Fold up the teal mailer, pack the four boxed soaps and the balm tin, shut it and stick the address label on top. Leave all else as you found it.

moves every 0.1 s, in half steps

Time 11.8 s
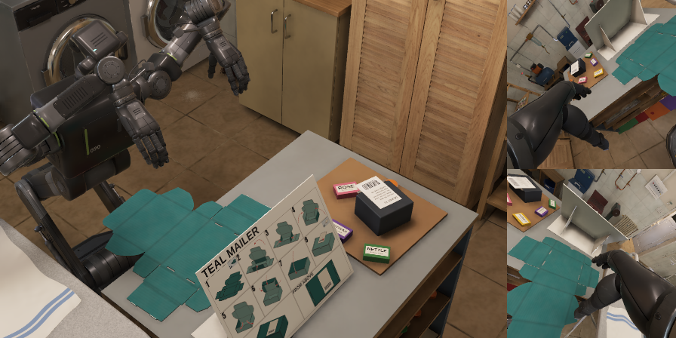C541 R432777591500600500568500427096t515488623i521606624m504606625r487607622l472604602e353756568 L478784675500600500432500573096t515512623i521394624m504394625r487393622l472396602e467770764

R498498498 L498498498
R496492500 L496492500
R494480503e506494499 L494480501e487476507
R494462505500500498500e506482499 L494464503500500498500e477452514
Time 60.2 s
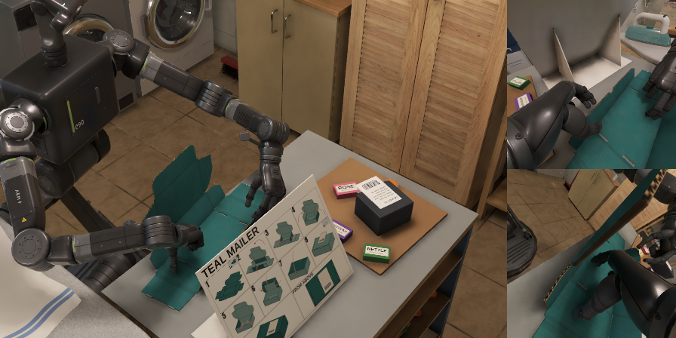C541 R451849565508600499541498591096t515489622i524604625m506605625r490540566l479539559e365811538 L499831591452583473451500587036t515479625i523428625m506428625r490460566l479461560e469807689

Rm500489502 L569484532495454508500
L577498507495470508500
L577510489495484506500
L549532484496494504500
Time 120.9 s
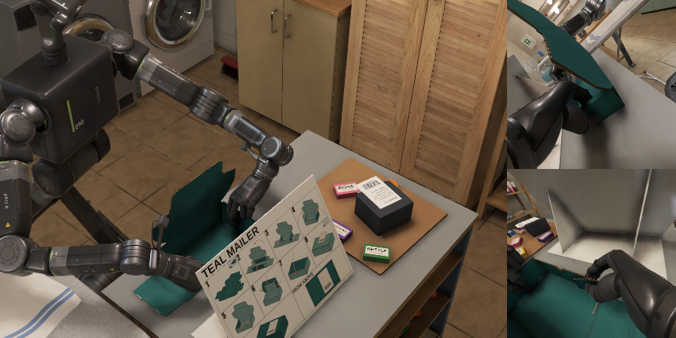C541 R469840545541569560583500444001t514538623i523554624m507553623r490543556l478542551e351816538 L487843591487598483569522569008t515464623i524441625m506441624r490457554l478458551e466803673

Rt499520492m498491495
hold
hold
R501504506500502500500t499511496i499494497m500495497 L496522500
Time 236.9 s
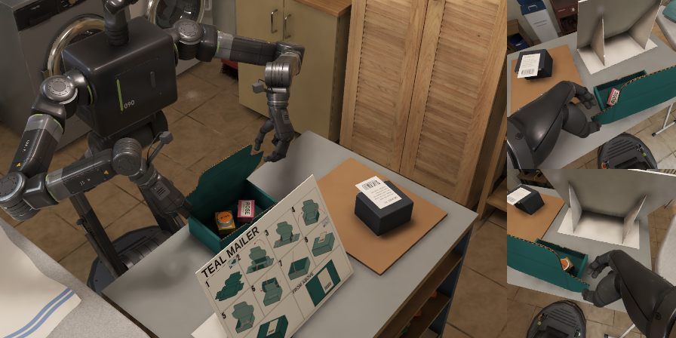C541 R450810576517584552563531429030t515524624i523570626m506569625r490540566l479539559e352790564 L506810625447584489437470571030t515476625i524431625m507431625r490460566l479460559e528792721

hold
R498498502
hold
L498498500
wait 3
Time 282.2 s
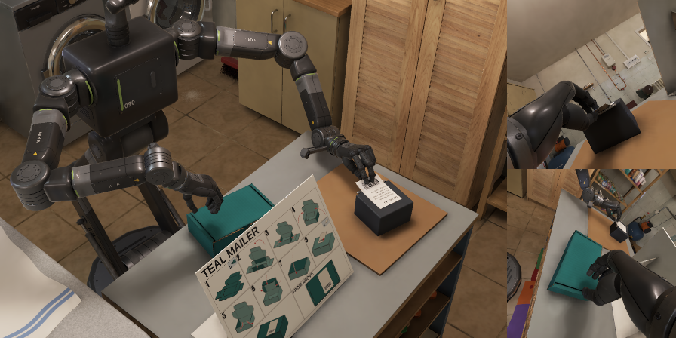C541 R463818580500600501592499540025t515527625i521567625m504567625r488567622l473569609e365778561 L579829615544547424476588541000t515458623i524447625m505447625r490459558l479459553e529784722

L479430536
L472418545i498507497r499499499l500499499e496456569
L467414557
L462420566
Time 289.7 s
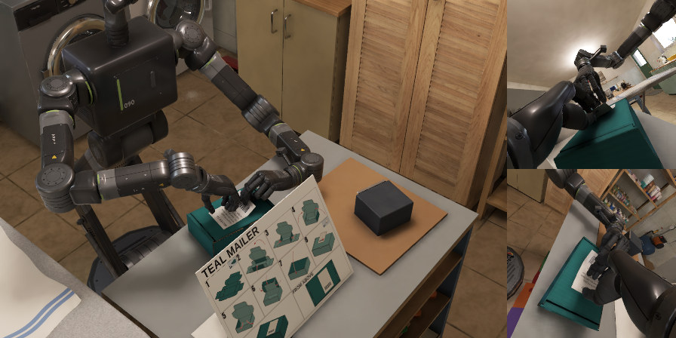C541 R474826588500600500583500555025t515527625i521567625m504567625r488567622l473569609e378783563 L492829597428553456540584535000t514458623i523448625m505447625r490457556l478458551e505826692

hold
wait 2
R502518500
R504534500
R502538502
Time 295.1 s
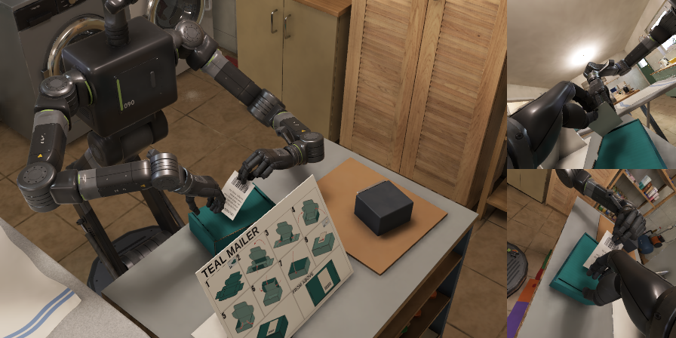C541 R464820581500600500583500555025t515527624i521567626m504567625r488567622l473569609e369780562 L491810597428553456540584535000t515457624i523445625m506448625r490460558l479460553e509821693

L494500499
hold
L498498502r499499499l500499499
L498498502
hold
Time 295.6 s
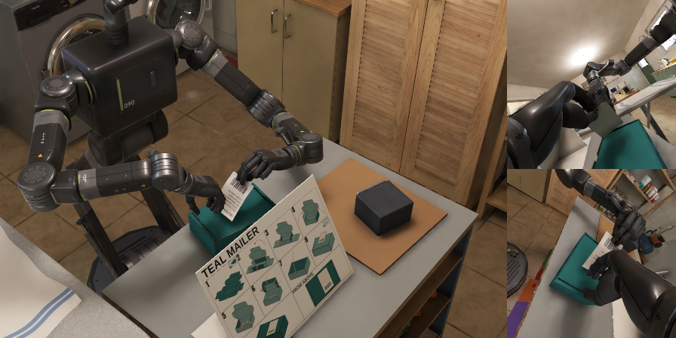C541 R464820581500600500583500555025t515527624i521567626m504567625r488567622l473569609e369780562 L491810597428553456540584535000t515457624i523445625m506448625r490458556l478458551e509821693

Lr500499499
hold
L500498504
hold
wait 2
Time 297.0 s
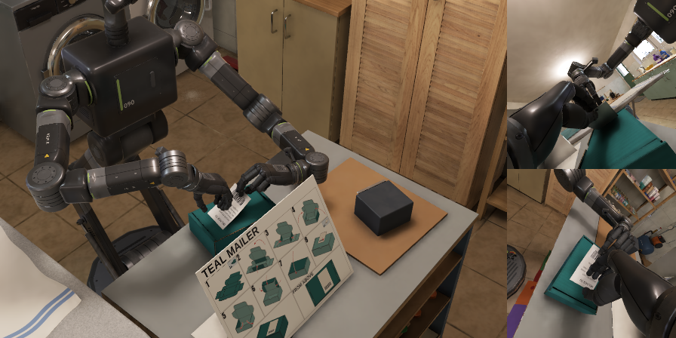C541 R470822586500600500583500555025t515527624i521567626m504567625r488567622l473569609e374781562 L491822597423553465549585519000t515457624i523445625m506448625r490458556l478458551e506818683

R541520529 L521544516
R530528521 L515536513t500485494m499509495
R515526513 L507524507
R507514507 L500510504
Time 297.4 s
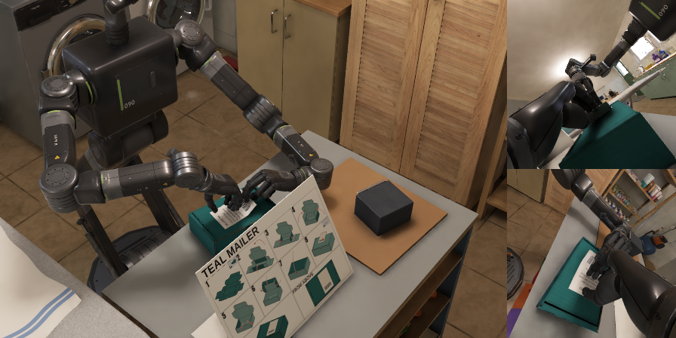C541 R476827589500600501583500555025t515527624i521567626m504567625r488567622l473569609e380783563 L494829599423553465549585519000t515457624i523445624m506448625r490458556l478458551e506818683

hold
R500500502
hold
hold
hold
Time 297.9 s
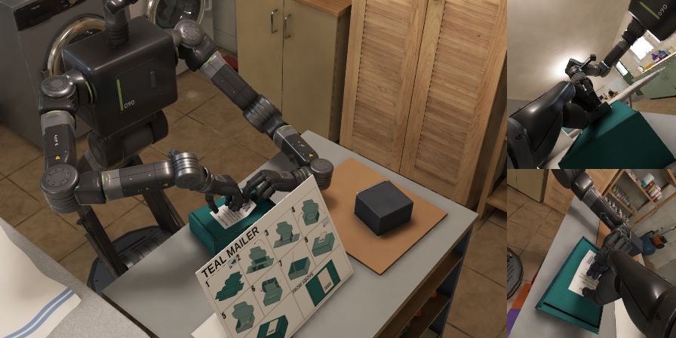C541 R476827589500600500583500555025t515527624i521567626m504567625r488567622l473569609e381784564 L494829599423553465549585519000t515457624i523445624m506448625r490458556l478458551e506818683

R498516502
R498530502e500512502
R498534502e500510502
R498520500
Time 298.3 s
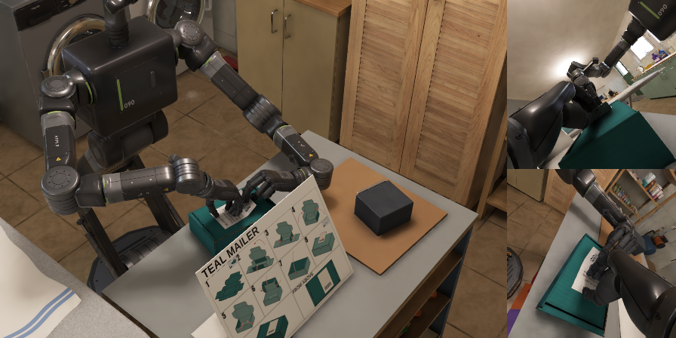C541 R476832589501600501583499555024t515527624i521566625m504567625r488567622l473569609e381785564 L494829599423553465549585519000t515457624i523445624m506448625r490458556l478458551e506818682

R496514500
R496514500i500501500 L500498502
hold
hold
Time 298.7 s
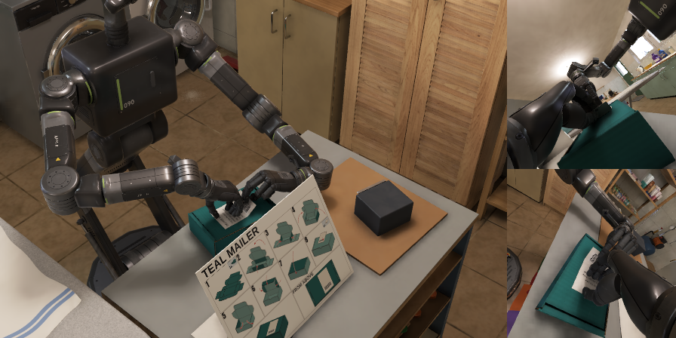C541 R476832589501600501584498555024t515527624i521566625m504567625r488567622l473569609e380785564 L494830599423553465549585519000t515457624i523445624m506448625r490458556l478458551e506818682

hold
Rt500499500 L500494502t500492497i500503499m499505497
Ri500502500 Lt500499500i500501500m500501500
Ri500502501 L502494502t500501500i500499500m500499500
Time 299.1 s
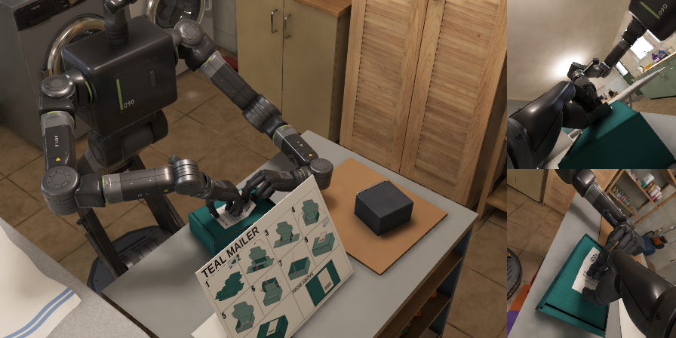C541 R476832589501600501584498555024t515527624i521566625m504567625r488567622l473569609e380786564 L494829599423553465549585519000t515459624i523445625m506448625r490458556l478458551e506818682

L502494502t500501500i500498500m500498500
Rt501500500i500503501 Lt500501500i500497500m500497500
Rt501505499i500499500m500499500 L500492502t500501499i500496500m500497500
Rt501508498i500498499m500498499 Lt500509499i500491500m500490500r500500503l500501501
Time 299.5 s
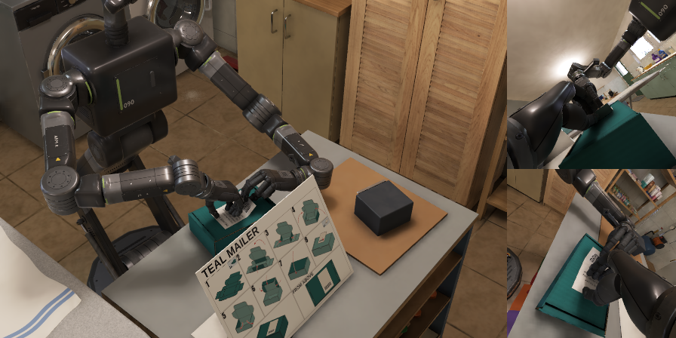C541 R476832589501600501584498555022t515530624i521566625m504567625r488567622l473569609e381786564 L493828599423553465549585519006t515464625i523441625m506444625r490458556l478458551e506818682

Rm500498500 L502492502t500511499m500490500r500501504l501502505
Rt499495501i500501501m500500501 Lt500510499i501495501r500503504l500501504
Rt499493502m500501501 Lt499506499i501500501r500501505l500501503
Lr500500505l500500502
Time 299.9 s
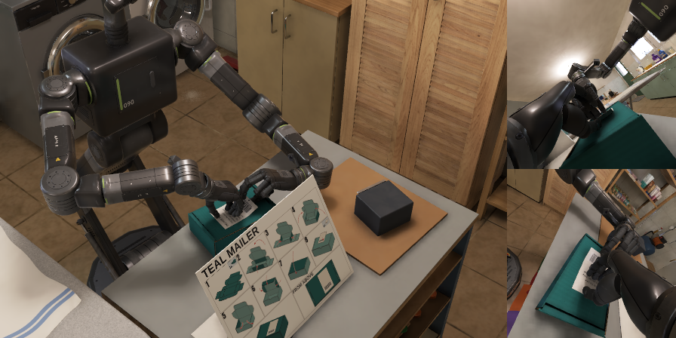C541 R476832589501600501584498555023t515528624i521566625m504566625r488567622l473569609e381786564 L493828599423553465549585519026t516475624i524435626m506435625r490460562l478460556e506818682

Lt498500499
Lt498499499r500500502l501500502
Rt500498501 L506498503t498498500r500500501
Ri500502501 L511496507t498497500l500500502
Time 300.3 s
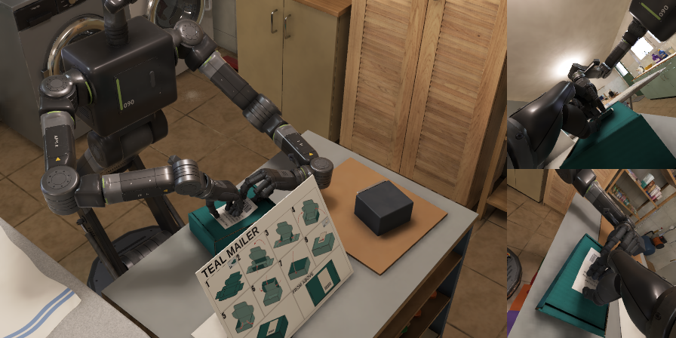C541 R476832589501600501584498555023t515528624i521566625m504567625r488567622l473569609e381786564 L494828599423553465549585519025t516475624i524435626m506435625r490459565l479460558e506818682

Rt500497500 L515496511t498497500r500500501
L519494512t498497500
L521494514t499497500l501501501
Rt501500500 L521494516t500497500
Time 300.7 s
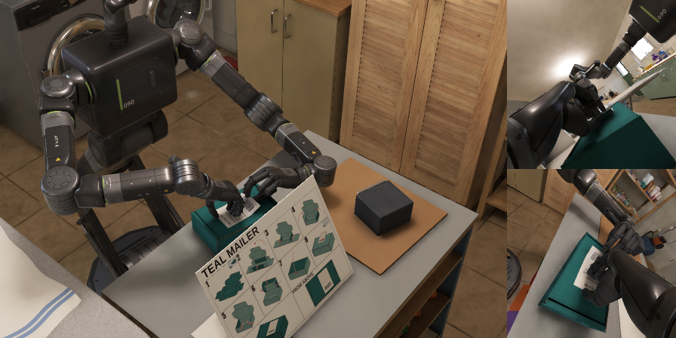C541 R477832589502600501584498555028t515525624i521570626m504567625r488567622l473569609e381786564 L497828601423553465549585519023t514473624i524436626m506435625r490459566l479461560e507817683

Rt500501500i500498500 L517496515
Ri500496500 Lt501497499
Rt500501500i499495499
Ri499494499 L502498504500500498500t501499500
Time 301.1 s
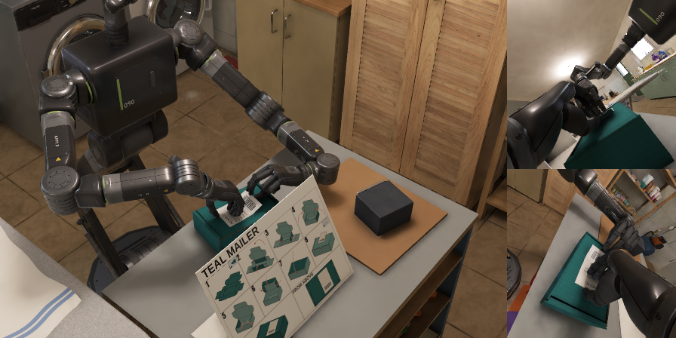C541 R477832590502600501584498555027t515526624i521570626m504567625r488567622l473569609e381786564 L499827602423553465549585519020t514470624i524436626m506435625r490460566l479461560e508816684

Ri500494499
Ri500494499 L498498500t500501500
Ri500493499 L502498502t500501500
L504498504
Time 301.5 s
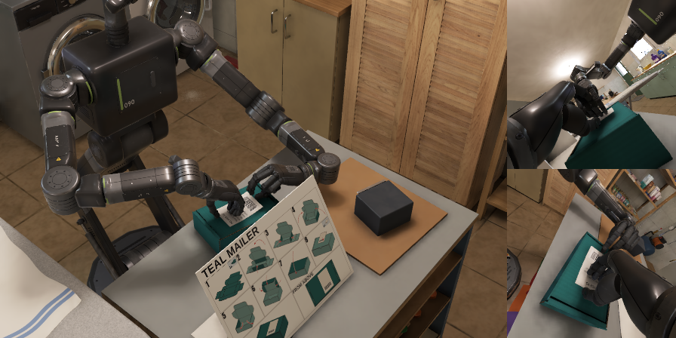C541 R477832590502600501584498555026t515527624i521570626m504567625r488567622l473569609e381786564 L499827603423553465550585519021t515471624i524436626m506435625r490460566l479461560e508816684

Ri500492498 L506498505
L507496507
Ri500491498 L509496507
L507496507
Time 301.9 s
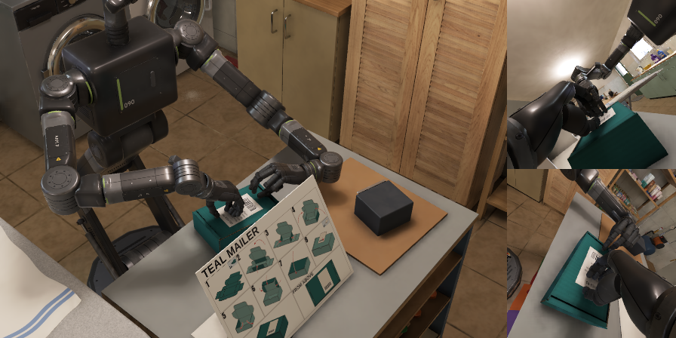C541 R476832589501600501584499555020t515529624i521562624m504567625r488567622l473569609e381786564 L501827604423553465550585519021t515471624i524436626m506435625r490460566l479461560e509816684

Ri501501500 L504496504
Rt500497501i501505501
Ri500505501
Rt500496501i500504501
Ri500504501
Rt500495501i500504501
Ri500505501
Rt500494501 L498498500
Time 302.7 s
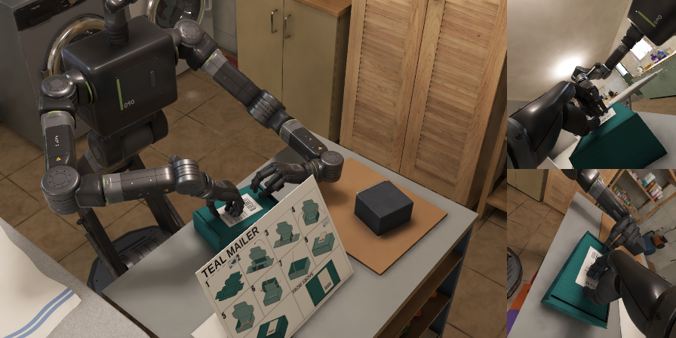C541 R476832589501600500583499555022t515529624i521565625m504567625r488567622l473569609e381785564 L502827604423553465550585519021t515471624i524436626m506435625r490460566l479461560e509815684

Ri500506502
Rt500493501
Ri500506502 L498498500
hold
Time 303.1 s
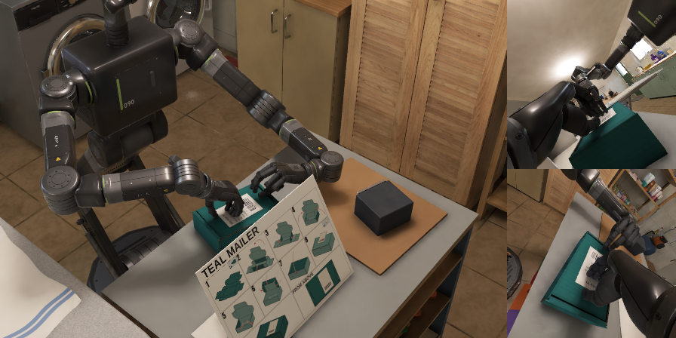C541 R476832589501600501584499555026t515525625i521565625m504567625r488567622l473569609e381785564 L501827604423553465550585519021t515471624i524436626m506435625r490460566l479461560e509815684

Ri500506501
R496506500t499498501i500507501 L509494507
R496496500 L524488518
R500488504t499498501 L539480529
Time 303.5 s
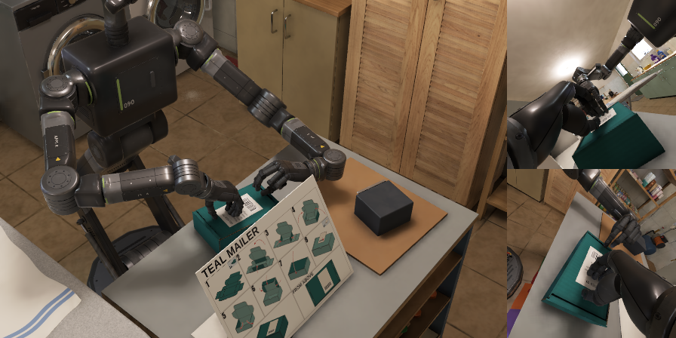C541 R476832589500600501584499555030t515523625i521570626m504567625r488567622l473569609e380785564 L504826606423553465550585519021t515471624i524436626m506435625r490460566l479461560e510815685

R507480507t500499500 L545472532
R515476513t500503499i500498500 L549462536
R524480518500498500500i500496499 L554452542
R534486525t500503499i500496499 L556444543
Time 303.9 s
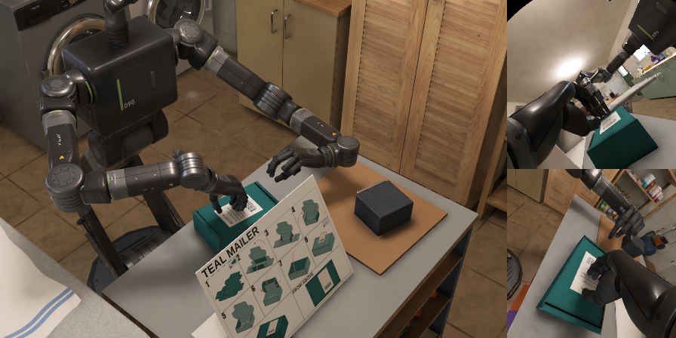C541 R480828592500600501583500556027t515526625i521569626m504567625r488567622l473569609e384784564 L515818613423553465550585519021t515471624i524436626m506435625r490460566l479461560e514810687

R543492530 L556438539
R545500530i500499500 L551436536
R545506532i500499500 L545436532
R534512525 L530450525
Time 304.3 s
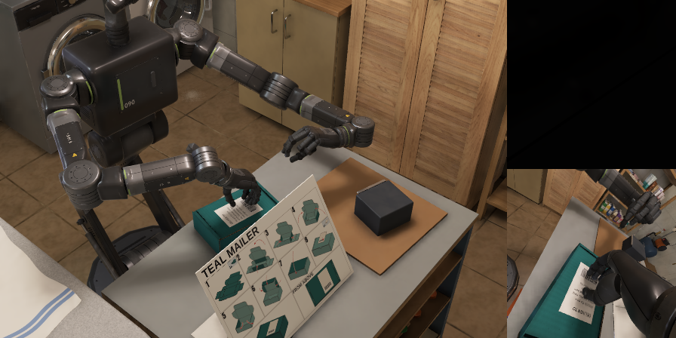C541 R489829598500600501583500556025t515527624i521567625m504567625r488567622l473569609e393784567 L525806620423553465550585519021t515471624i524436626m506435625r490460566l479461560e519802689

R519514516 L513472513
R505516506e508502503
R498514500 L496496500
R498510498
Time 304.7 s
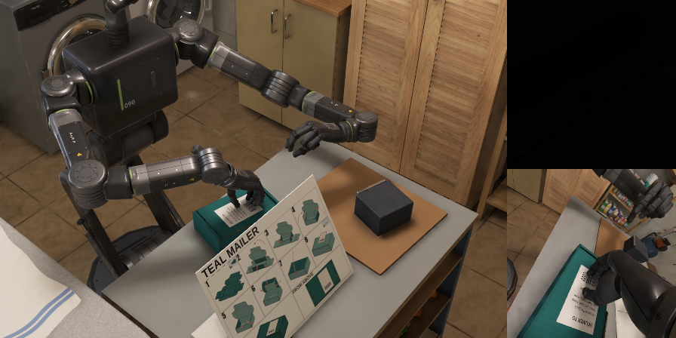C541 R491832599500600501583500556024t515527624i521567625m504567625r488567622l473569609e396785568 L526804621423553465550585519021t515471624i524436626m506435625r490460566l479461560e520799689

R498508500
R496508500
R496508500500498500500
hold
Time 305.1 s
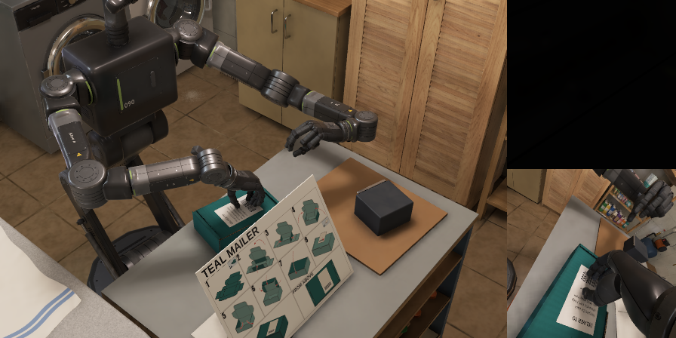C541 R491832599500600501583499556025t515527624i521566625m504567625r488567622l473569609e396785568 L526804621423553465550585519021t515471624i524436626m506435625r490460566l479461560e520799689

Rt501500500
hold
R496504500t500497501i500504501m500503500r500503500l500503500 L496498500500498500500t500503500i500497500m500497500
R496490500t500490501i500511501m500509500r500509500l500509500 L498494504502490498500t500509500i500491500m500492500
R496472500t500482500i500519500m500514500r500511500l501511500 L503492510506480495500t500514500i500486500m500487500e507534554
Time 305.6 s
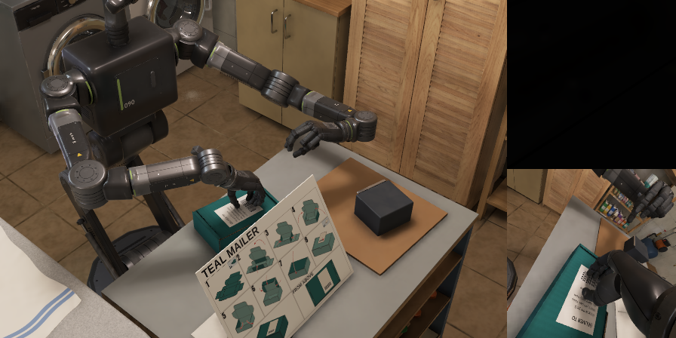C541 R491832599500600501583500556031t515524625i521570626m504571625r488571622l472573610e396785568 L526804621424554463550584521028t515475624i524432626m506432625r490460566l479461560e520801691

R492452499t500482500i500520499m500514500r500512500l501511500 L503488516507474493500t500516500i500484500m500484500
R484438495t500491499i500508499r500509500 L502488518507470493500
R467426487500502498500t500498500l499505500 L502484518507466491500
R450416478500506498500i500497500 L503486516509464491500
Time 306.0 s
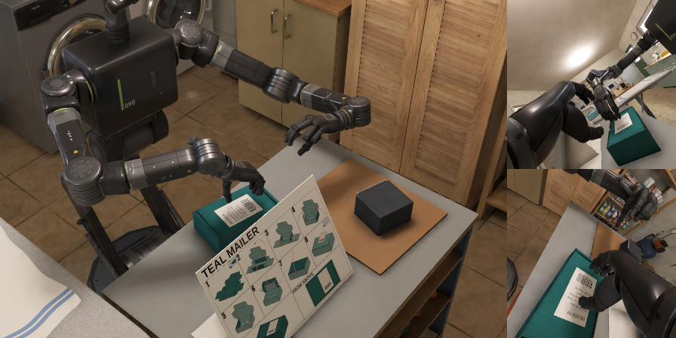C541 R488821598501600500583499556062t515508624i521586625m504584625r488584622l473585610e394780567 L528803624435560453548580535059t514490624i524416626m506416625r490460566l479461560e521807706

R429422468501518494500t500501500e422464475 L503486514509466491500
R415438463505532490500e389472473 L501488514507468493500
R406448458507540485500e372480479 L501486514507470493500
R404450460507540485500 L501488512507470493500
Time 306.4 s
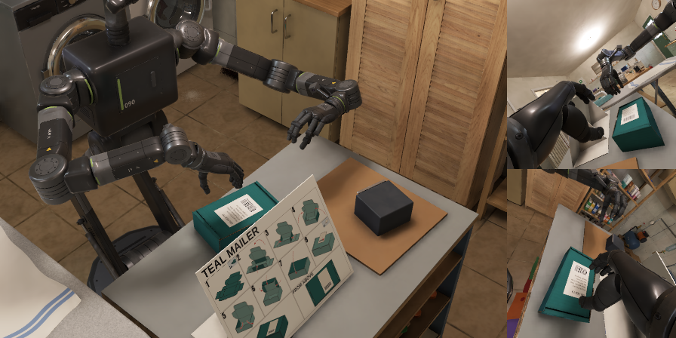C541 R473808591507600502591492540060t515509624i521584625m504584625r488584622l472586610e373774562 L530801626450566444543575550060t514490624i524416626m506416625r490460566l479461560e521809721

R406448460507540485500 L501488512507472493500
R413454465507538485500 L501490512507474493500
R442468477505524492500 L501492508504482496500
R475486492502510498500
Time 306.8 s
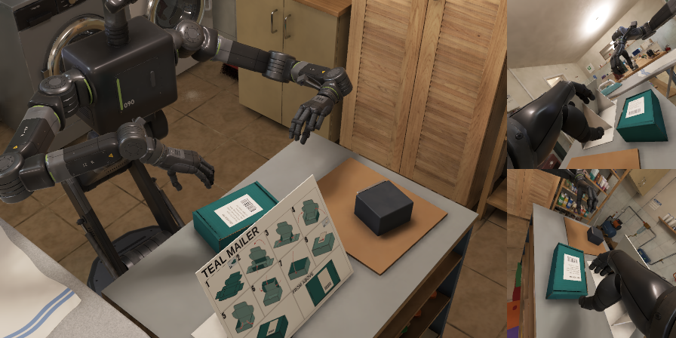C541 R457799584518598503597482516060t515509624i521584625m504584625r488584622l472586610e351773562 L530799628464571439537571561060t514490624i524416626m506416625r490460566l479461560e521807731

hold
L502500500
hold
hold
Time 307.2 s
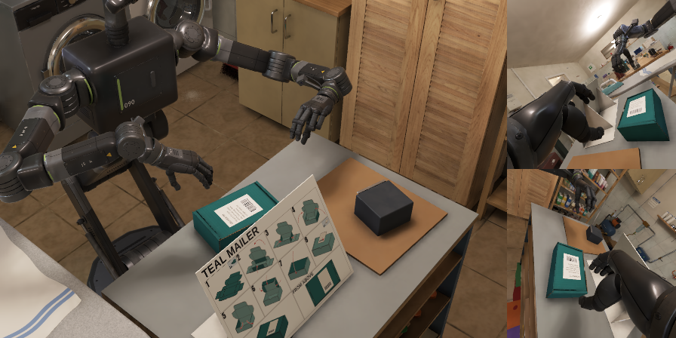C541 R457799583517598503597483516060t515509624i521584625m504584625r488584622l472586610e351773562 L531799628464570439536571561060t514490624i524416626m506416625r490460566l479461560e521807731

R496498500 L496496502
R496498500
hold
hold
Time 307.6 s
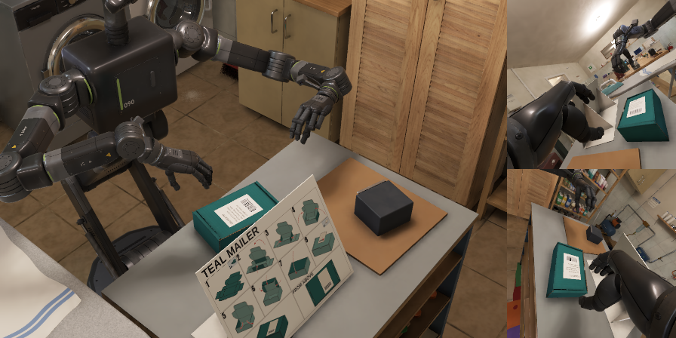C541 R457799583517598503597483516060t515509624i521584625m504584625r488584622l472586610e351773562 L531799628464570439536571561060t514490624i524416626m506416625r490460566l479461560e521807731

hold
hold
hold
hold
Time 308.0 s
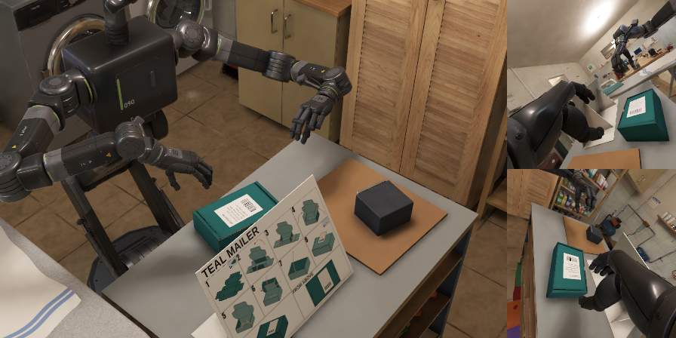C541 R457799583517598503597483516060t515509624i521584625m504584625r488584622l472586610e351773562 L531799628464570439536571561060t514490624i524416626m506416625r490460566l479461560e521807731

hold
hold
hold
hold
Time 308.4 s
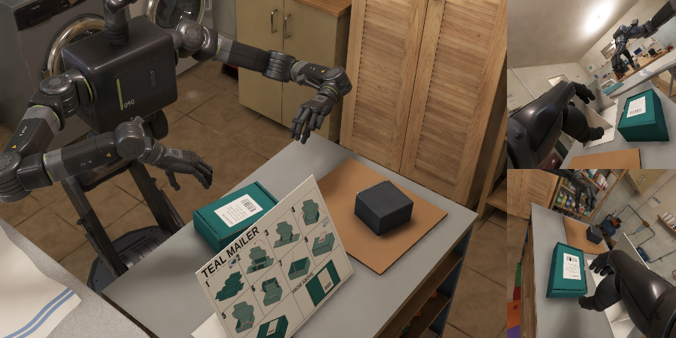C541 R457799583517598503597483516060t515509624i521584625m504584625r488584622l472586610e351773562 L531799628464570439536571561060t514490624i524416626m506416625r490460566l479461560e521807731

done
